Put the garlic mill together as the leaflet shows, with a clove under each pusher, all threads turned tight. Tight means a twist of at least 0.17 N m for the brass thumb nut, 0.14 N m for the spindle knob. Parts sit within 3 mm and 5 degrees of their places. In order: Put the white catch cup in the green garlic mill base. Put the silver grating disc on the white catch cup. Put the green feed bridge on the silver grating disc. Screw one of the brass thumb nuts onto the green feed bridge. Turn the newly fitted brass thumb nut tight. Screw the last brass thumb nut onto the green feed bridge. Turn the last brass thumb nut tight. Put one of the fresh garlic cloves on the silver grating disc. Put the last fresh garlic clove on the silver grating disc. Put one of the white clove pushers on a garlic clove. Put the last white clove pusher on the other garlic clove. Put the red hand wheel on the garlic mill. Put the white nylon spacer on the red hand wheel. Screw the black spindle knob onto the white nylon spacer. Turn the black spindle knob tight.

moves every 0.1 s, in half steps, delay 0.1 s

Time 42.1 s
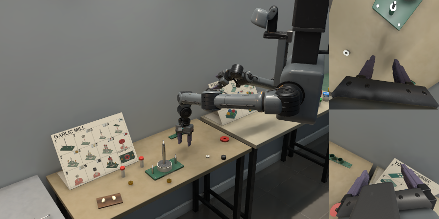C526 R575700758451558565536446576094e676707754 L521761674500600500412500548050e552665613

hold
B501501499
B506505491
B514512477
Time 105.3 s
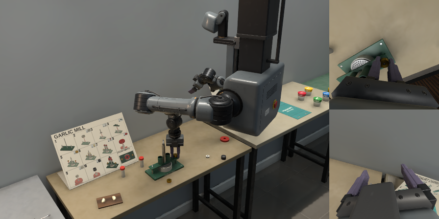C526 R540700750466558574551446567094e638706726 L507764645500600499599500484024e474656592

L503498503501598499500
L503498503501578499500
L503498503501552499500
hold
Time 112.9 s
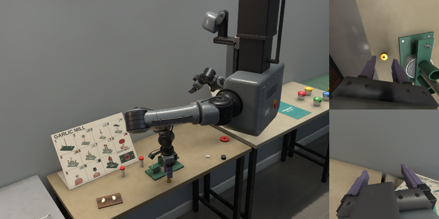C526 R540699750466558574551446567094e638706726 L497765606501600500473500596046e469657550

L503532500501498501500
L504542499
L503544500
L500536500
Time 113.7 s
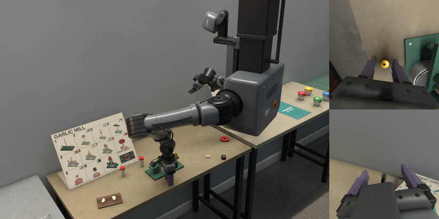C526 R540699750466558574551446567094e638706726 L498777606500600500472500596046e470664552

hold
L500500500
L500500500499500501460
L500500500499500501460
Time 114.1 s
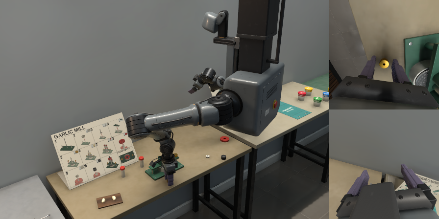C526 R540699750466558574551446567094e638706726 L497777606500600500472500596046e470664552

L500500500500500500460
hold
L500500500500500500462
hold
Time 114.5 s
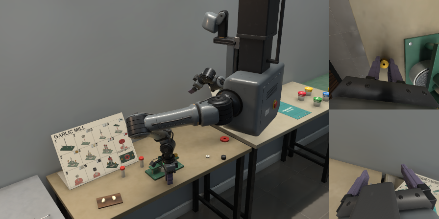C526 R540699750466558574551446567094e638706726 L497777606500600500472500596024e470664552

hold
hold
L500488500500498500500
L500470500500494500500
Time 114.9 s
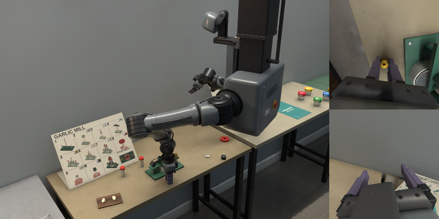C526 R540699750466558574551446567094e638706726 L498777606500600500472500596024e470664553

L499460496500482500500
L499466493500466500500e499480484
L499466490500446500500e501482480
L501460489500428500500e501482475
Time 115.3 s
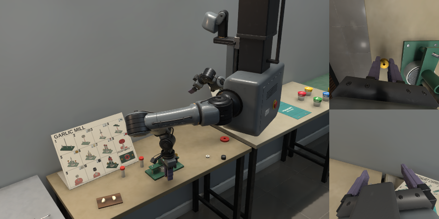C526 R540700750465558574551446567094e638706726 L497769605499600500454500589024e470660550

L498456486500416500500e504482472
L499456484500412500500e505486469
L499458487500416500500e503482473
L498464489499428499500
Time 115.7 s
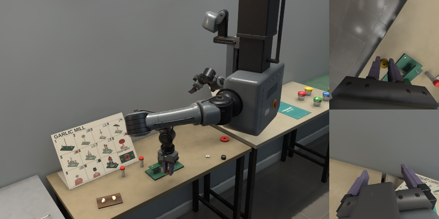C526 R540700750465558574551446567094e638706726 L497760602499600500410499543024e470657543

L496470493500442500500
L495478497500452500500
L494482503500456500500
L491484505500458500500
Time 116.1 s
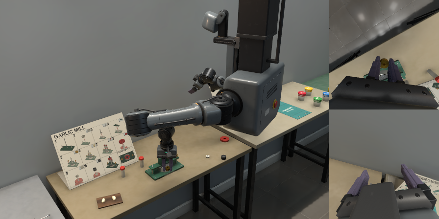C526 R540700750465558574551446567094e638706726 L496753601499600500400499497024e471654539

L488484508500458500500
L484484512500454500500
Re500502500 L473486524500444500500e496490514
L461488540500430500500e493486528
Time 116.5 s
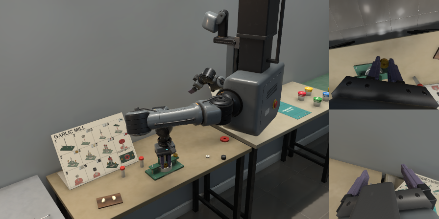C526 R540700750466558574551446567094e638706726 L493750603499600500406499467024e471653539

L449490557500422500500
L437494570500420500500
L441500566501430501500
L456504550501448501500
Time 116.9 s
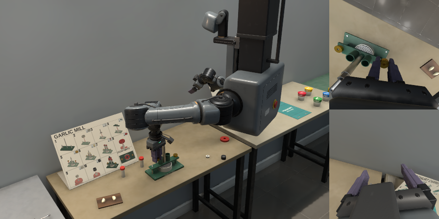C526 R540699751466558574551446567094e638706726 L480748617500600499445499417024e469652551

L473514532501466501500
L486528515500482500500
L494528505
L499516501501498501500
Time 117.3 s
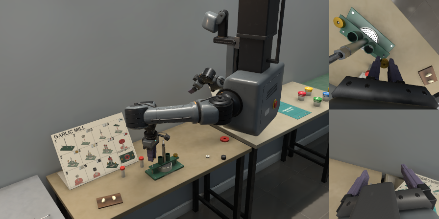C526 R540699751466558574551446567094e638706726 L476753622500600499459499409024e469655555

hold
L500500500
hold
hold
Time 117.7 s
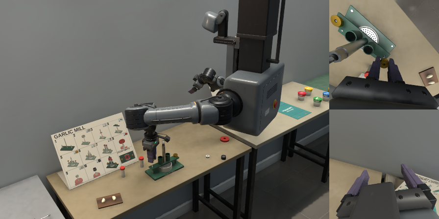C526 R540699750466558574551446567094e638706726 L476754622499600500460499408024e469656556

hold
hold
L500512500500500497500
L500522500e500504506
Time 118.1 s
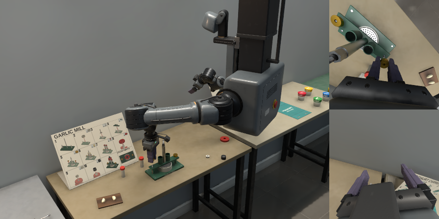C526 R540699750466558574551446567094e638706726 L476754622499600500460500408024e469656556

L501524499
L500522500
L500520500
L500516500
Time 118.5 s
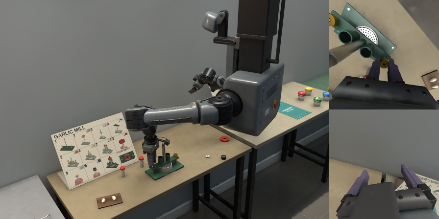C526 R540699750466558574551446567094e638706726 L476759622500600500460500408024e469658557

L500508500
hold
hold
L500508500
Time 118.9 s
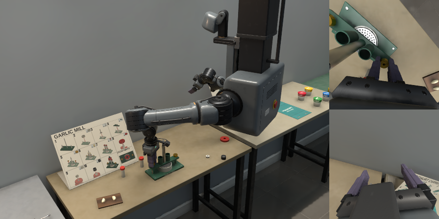C526 R540699750466558574551446567094e638706726 L476761622500600500460500408024e469659557

L500514500500506500500
L500510500500524500500
L500504500500548500500
L500504500500578500500e498484504
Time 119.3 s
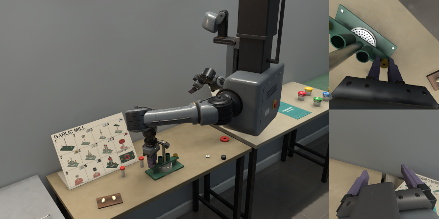C526 R540699750465558574551446567094e638706726 L476763622500600500448500414024e469660557

Re500498503 L500504500501604499500
L500504500501614499500
L500504500501614501500
L500504500501614501500
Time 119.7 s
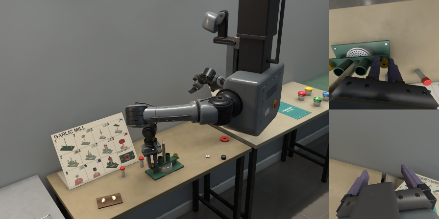C526 R540699750465558574551446567094e638706726 L476763622500600500403500475024e469656559

L500504500500614500500e498478513
L500504500500616500500
L500504500500616500500e498494504
L500504500500614500500
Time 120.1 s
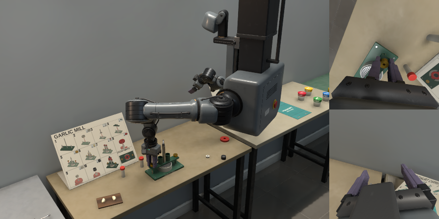C526 R540699750466558574551446567094e638706726 L476763622500600500419500559024e469651562

L500504500500614500500e499504499
L500504500501616499500
L499504501501616499500e500504500
L499504501501614501500
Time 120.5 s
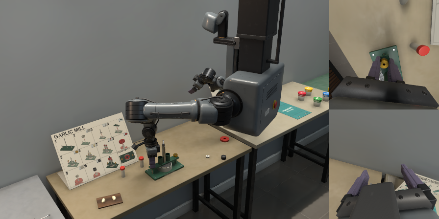C526 R540700750466558574551446567094e638706726 L475763622501600500493500600024e469651562

L501504501501614501500e499502499
L501504501500616500500e499508499
L501504501501616499500
L501504501501614499500e500504500
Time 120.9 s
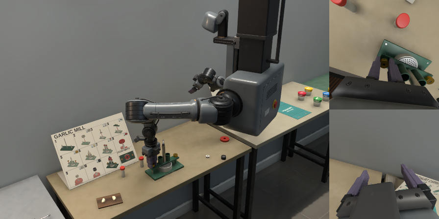C526 R540700750466558574551446567094e638706726 L476763622500600500579500561024e469651562

L501504501501614499500
L501504501503614500500e500504497
L501504501501616499500
L501504501501616499500e500504500
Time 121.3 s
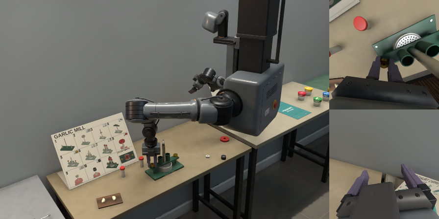C526 R540699750465558574551446567094e638706726 L476763622500600500599500489024e469651562

L501504501501606499500e499508496
L501504501500566500500
L501504501500524500500
hold
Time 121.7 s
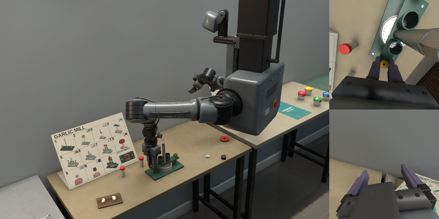C526 R540700750466558574551446567094e638705726 L476763622500600500575500433024e469651562

hold
L501500501
hold
hold
